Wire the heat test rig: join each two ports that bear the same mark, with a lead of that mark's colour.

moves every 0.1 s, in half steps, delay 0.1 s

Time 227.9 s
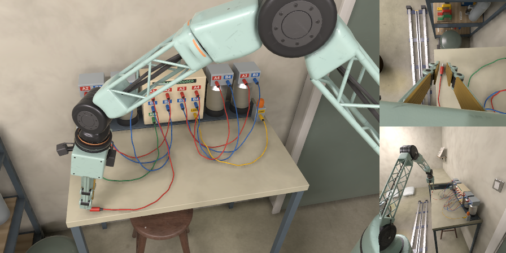C540 R435698397478597500497499600024e550548381

R500500500
hold
hold
R510508502
R518518502500498500500
R524526502
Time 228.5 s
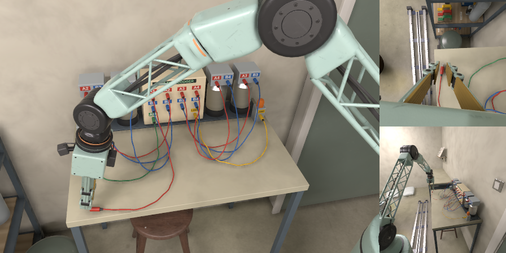C540 R437699397478597499496500600024e550548381

R524530502
R520528500
R512524500
R506514500
R502508500
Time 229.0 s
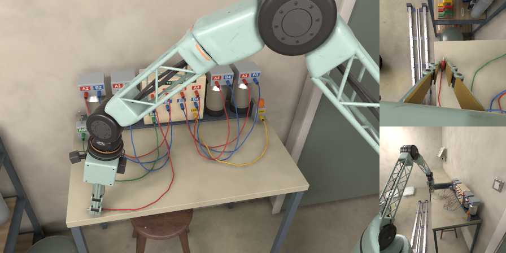C540 R441706397477597499496500600024e550548382

hold
R500502500500500500476
hold
hold
hold
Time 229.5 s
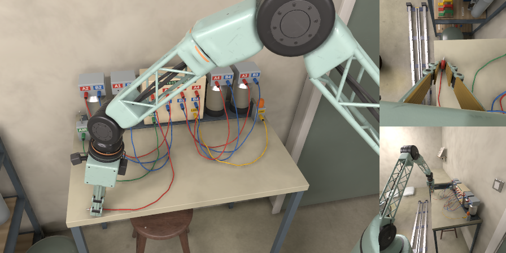C540 R442707397477597499496500600015e550548382

hold
hold
R500492500
R500480500
R502462506500506498500
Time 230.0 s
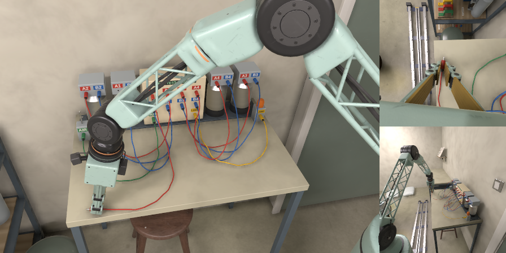C540 R442706397477597499496500600012e550548382

R502444514500514498500
R504430530500524500500
R506428548500532500500
R507434562500536500500
R509442568500536498500
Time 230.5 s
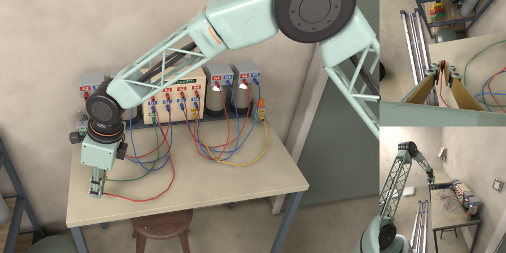C540 R442691404477597503512500599012e557541383

R509450572502536498500
R507456572502536498500
R507462574502536500500
R509466574502536500500
R509470574502536500500
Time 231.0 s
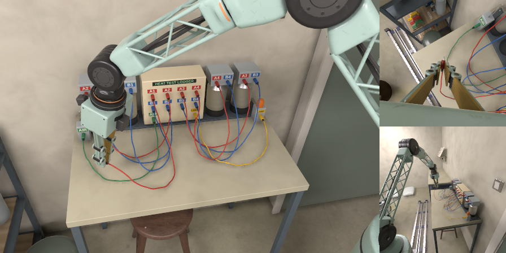C540 R445678423480598509545501589012e562538389

R509472576502536500500
R507476578502536498500
R509474578502536498500
R507476578504536500500
R507476580504536500500
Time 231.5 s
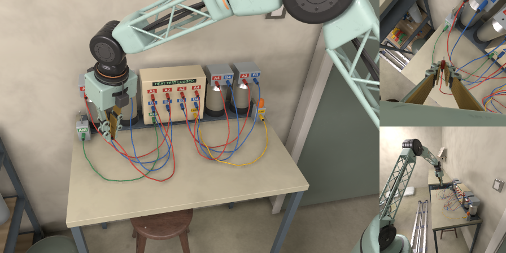C540 R447670443485598515572501569012e562540397

R505478582502536500500
R505480584502536500500
R503482586502536500500
R499484588502536500500
R495488586504532500500
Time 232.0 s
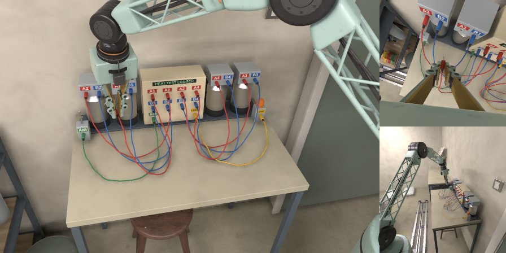C540 R449664466491598519591501541012e560545406

R493494574504526500500
R494498556504516500500
R492500538
R494500520502502500500
R498500508
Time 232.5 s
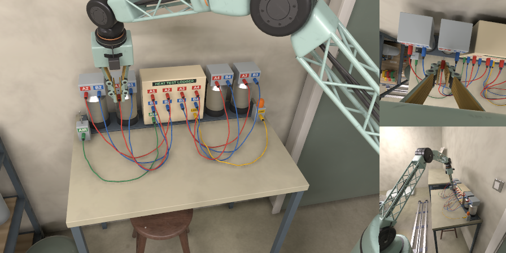C540 R447662483495598521598500522012e555555416

hold
hold
hold
hold
R498498508
R496498514
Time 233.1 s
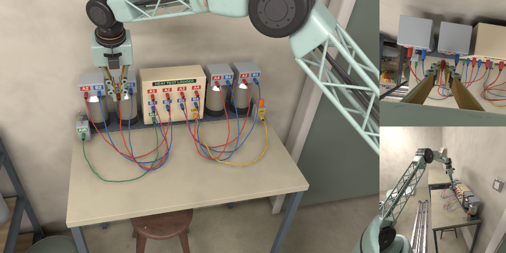C540 R447662484495597522598500521012e555555416

R496500516
R498502514502500502500
R498502510
R498500506
R498500504
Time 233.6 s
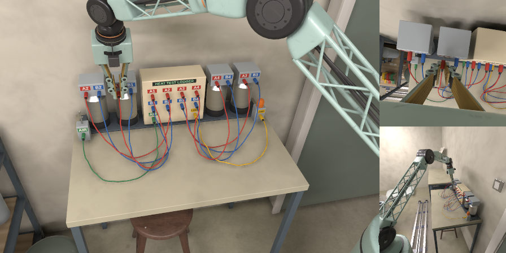C540 R446662488495597522598500521012e554557418

hold
R500500502
hold
hold
R498500510
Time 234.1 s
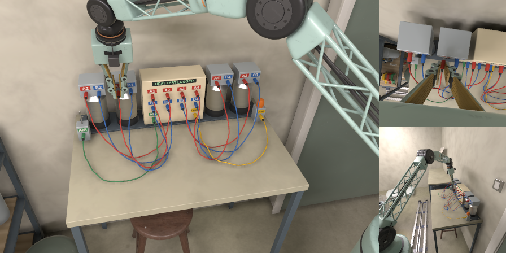C540 R446662488495597522598500522012e554557418

R496500518
R494500526
R494500526
R494500524
R496500516504498502500
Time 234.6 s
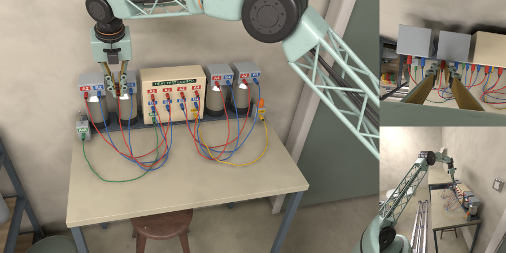C540 R445662491496598520598500521012e552561421

R498500508
R500500500
R500500500
hold
hold
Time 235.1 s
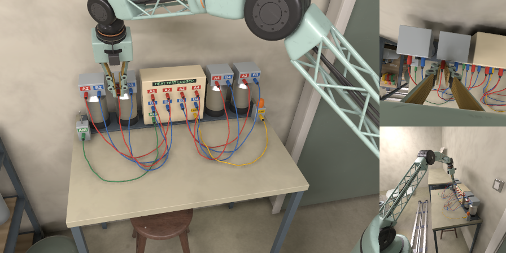C540 R445662491495597522598500522012e554558420

R500500502
R502500500500500500511
hold
hold
hold
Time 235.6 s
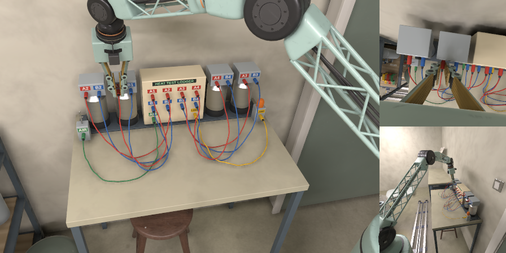C540 R446662491495597522598500522023e554559420

hold
hold
R498498498
R500488496
R502474494
R504452486
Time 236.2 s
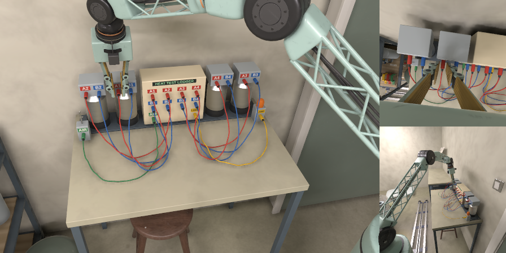C540 R446660490495597522598500522023e554558419

R508438478500500500526
R518430464
R526432454
R530444450
R528464454
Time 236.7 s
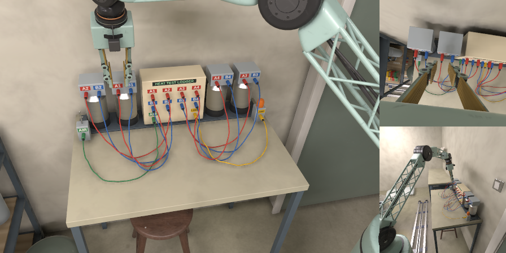C540 R449645483494597522598501522046e560548413

R522480464
R514490476
R508496490
hold
hold
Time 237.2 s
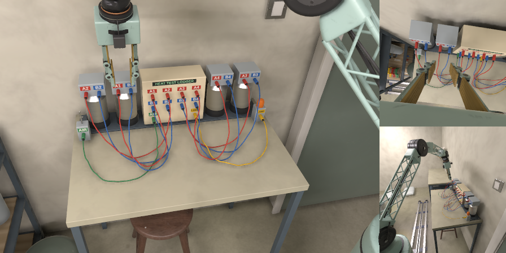C540 R454640475494597523598501522050e566540408

hold
hold
hold
hold
hold
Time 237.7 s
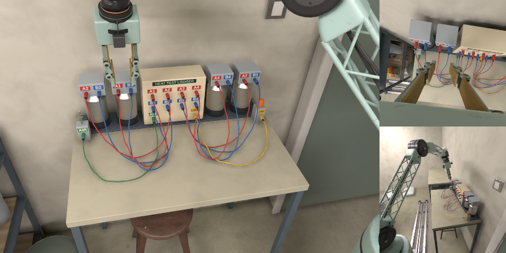C540 R454639475495597522598500522050e565541408

hold
hold
hold
hold
hold
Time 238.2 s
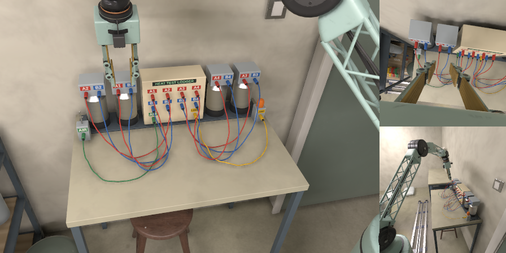C540 R454640475495597522598500522050e565541408

done
